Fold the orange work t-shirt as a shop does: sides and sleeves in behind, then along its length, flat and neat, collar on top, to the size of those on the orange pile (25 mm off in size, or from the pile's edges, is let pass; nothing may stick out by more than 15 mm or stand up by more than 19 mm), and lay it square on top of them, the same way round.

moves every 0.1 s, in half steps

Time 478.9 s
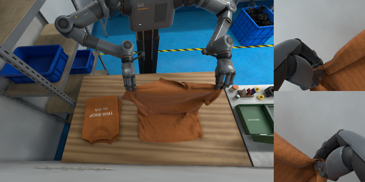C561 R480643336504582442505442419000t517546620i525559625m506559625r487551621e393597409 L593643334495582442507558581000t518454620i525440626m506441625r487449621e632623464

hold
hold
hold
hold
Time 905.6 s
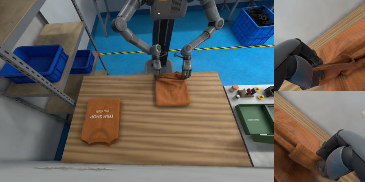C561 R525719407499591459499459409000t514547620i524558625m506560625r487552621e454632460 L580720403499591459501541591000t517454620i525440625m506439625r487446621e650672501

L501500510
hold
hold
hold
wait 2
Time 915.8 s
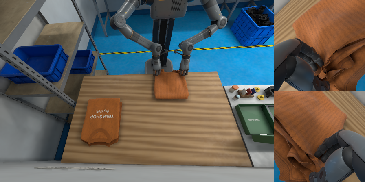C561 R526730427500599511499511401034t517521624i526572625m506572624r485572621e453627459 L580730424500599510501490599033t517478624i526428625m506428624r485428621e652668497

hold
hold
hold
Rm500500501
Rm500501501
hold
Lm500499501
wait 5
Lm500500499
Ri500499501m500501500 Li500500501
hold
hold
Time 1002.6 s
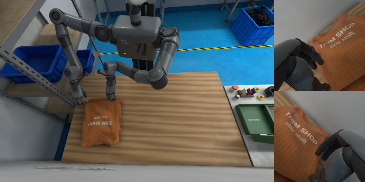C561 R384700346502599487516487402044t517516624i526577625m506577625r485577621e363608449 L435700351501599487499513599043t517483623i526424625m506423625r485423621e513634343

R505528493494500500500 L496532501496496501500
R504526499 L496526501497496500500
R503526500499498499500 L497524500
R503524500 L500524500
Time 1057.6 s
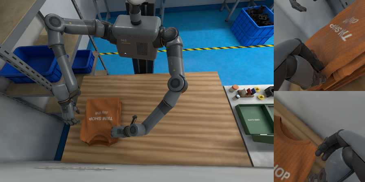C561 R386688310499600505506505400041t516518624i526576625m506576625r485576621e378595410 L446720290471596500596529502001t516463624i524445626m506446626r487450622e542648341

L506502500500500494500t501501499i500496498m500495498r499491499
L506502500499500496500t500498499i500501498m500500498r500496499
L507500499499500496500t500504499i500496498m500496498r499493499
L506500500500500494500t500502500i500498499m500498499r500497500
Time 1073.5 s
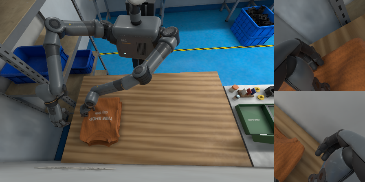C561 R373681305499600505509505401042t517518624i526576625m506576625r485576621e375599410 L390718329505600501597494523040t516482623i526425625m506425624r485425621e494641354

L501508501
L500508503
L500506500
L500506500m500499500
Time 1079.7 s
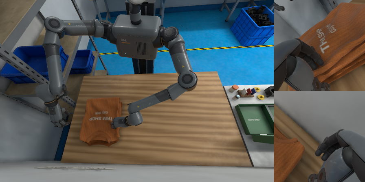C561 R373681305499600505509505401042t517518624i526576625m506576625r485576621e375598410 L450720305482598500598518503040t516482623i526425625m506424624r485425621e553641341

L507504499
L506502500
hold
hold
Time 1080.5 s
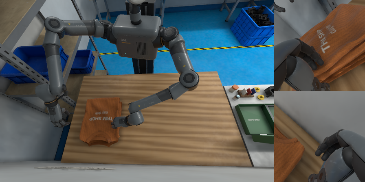C561 R373681305499600505509505401042t517518624i526576625m506576625r485576621e375598410 L451717305483599499599517502040t516482623i526425625m506425624r485424621e555639341

L513468505501498501500
L522466509501494504500
L528470513500494506500
L531476513500494506500
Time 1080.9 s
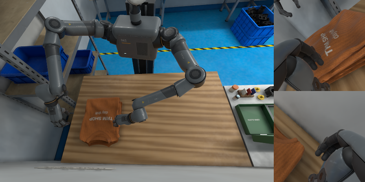C561 R373681305499600505509505401042t517518624i526576625m506576625r485576621e375599410 L456710307480598498598520505040t516482623i526425625m506425624r485424621e561633342

L533480513500492506500
L533482513500492506500
L535484514501494504500
L538486512501492504500
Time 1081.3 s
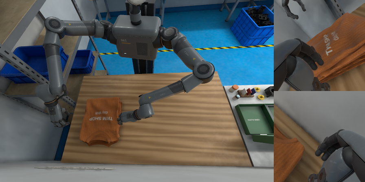C561 R373681305499600505509505401042t517518624i526576625m506576625r485576621e375599410 L463706309476597497596524511040t516482623i526425625m506425624r485424621e570628345

L541490512500492506500e537480520
L538494514500492506500e535482520
L522498509e523490514
Le507498505
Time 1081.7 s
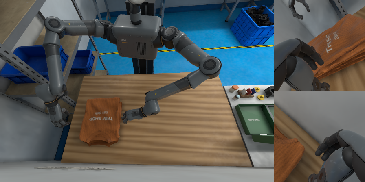C561 R373680305499600505509505401042t517518624i526576625m506576625r485576621e375598410 L470705312473596495595527515040t516482623i526425625m506425624r485424621e577625349

Re500502500
hold
L500498500
B499500500
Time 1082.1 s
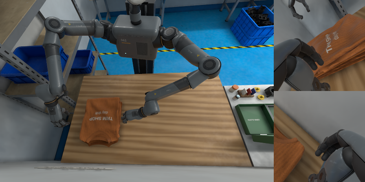C561 R373681305499600505509505401042t517518624i526576625m506576625r485576621e375598410 L470705312473596496595527515040t516482623i526425625m506425624r485424621e576624349

B491500500
B476500500
B461500500
B452500501
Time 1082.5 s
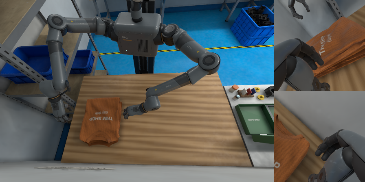C561 R374682313500600506509506401042t517518624i526576625m506576625r485576621e377598419 L471706319474596497595527515040t516482623i526425625m506425624r485424621e578624358

B450500501
B455500501
B466500500
B483500500
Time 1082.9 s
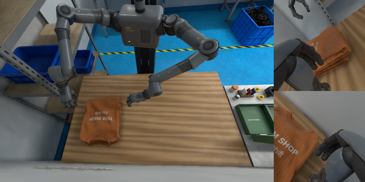C561 R379680335499600504509504401042t517518624i526576625m506576625r485576621e381598438 L476704341473596495595527515040t516482623i526425625m506425624r485424621e583624377

hold
hold
hold
hold
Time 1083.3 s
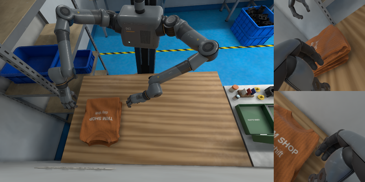C561 R379681334499600505509505401042t517518624i526576625m506576625r485576621e381598439 L476706340473596496595527515040t516482623i526425625m506425624r485424621e583624378

hold
hold
hold
hold
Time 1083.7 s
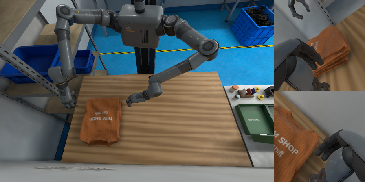C561 R379681334499600505509505401042t517518624i526576625m506576625r485576621e381598439 L476705341473596496595527515040t516482623i526425625m506425624r485424621e583624378

B495500500
B483500500
B468500500
B455500500
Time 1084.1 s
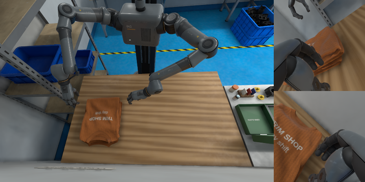C561 R381682343499600506509506401042t517518624i526576625m506576625r485576621e383598446 L478706349474596496595527515040t516482623i526425625m506425624r485424621e584624385

B447500500
B443500500
B443500500
B449500500
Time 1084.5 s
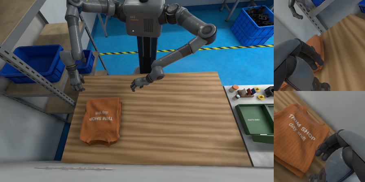C561 R386680368499600505509505401042t517518624i526576625m506576625r485576621e388598470 L483705374473596495595527515040t516482623i526425625m506425624r485424621e589624409

B458500500
B471500500
B486500500
hold
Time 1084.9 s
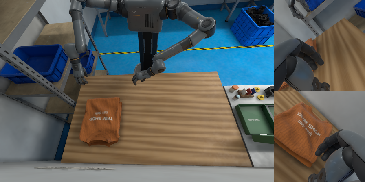C561 R389680379499600504509504401042t517518624i526576625m506576625r485576621e391598483 L485705386473596495595527515040t516482623i526425625m506425624r485424621e592624422

hold
hold
hold
hold
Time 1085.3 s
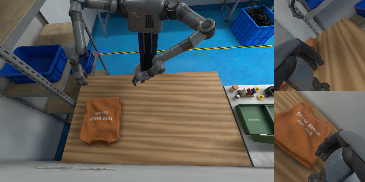C561 R388681378499600505509505401042t517518624i526576625m506576625r485576621e391598483 L485706384473596496595527515040t516482623i526425625m506425624r485424621e592624422

hold
hold
hold
hold
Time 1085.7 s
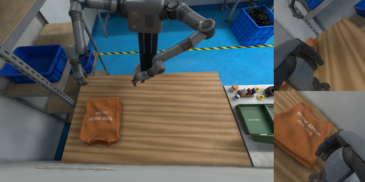C561 R388681378499600505509505401042t517518624i526576625m506576625r485576621e391598483 L485705384473596496595527515040t516482623i526425625m506425624r485424621e592624422

hold
hold
hold
hold
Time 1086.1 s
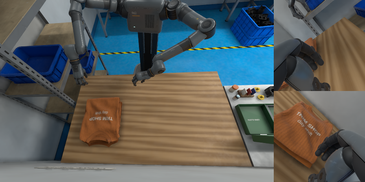C561 R388681378499600505509505401042t517518624i526576625m506576625r485576621e391598483 L485705384473596496595527515040t516482623i526425625m506425624r485424621e592624422

hold
hold
hold
hold
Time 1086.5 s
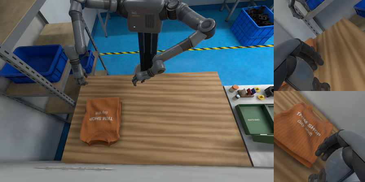C561 R388681378499600505509505401042t517518624i526576625m506576625r485576621e391598483 L485705384473596496595527515040t516482623i526425625m506425624r485424621e592624422

hold
hold
hold
hold
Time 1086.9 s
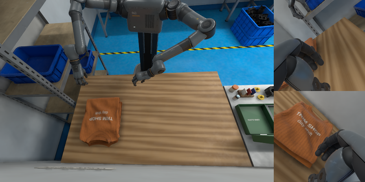C561 R388681378499600505509505401042t517518624i526576625m506576625r485576621e391598483 L485705384473596496595527515040t516482623i526425625m506425624r485424621e592624422

done
